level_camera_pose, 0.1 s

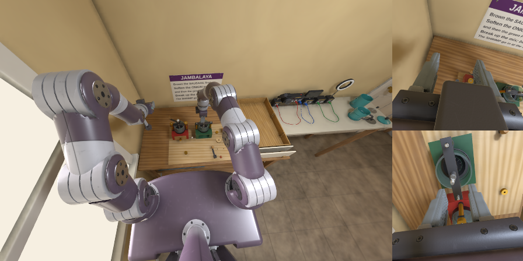R 43 752 562, 0 100 0, 8 0 -100, 37. L -273 542 499, -13 57 81, 99 0 15, 60. Base. Camera 1838, 0 85 52, 100 0 0
R511688390500600500508500400037 L432635375487557581599500515060 B500500500

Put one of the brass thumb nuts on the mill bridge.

R505683383500600499510499400042
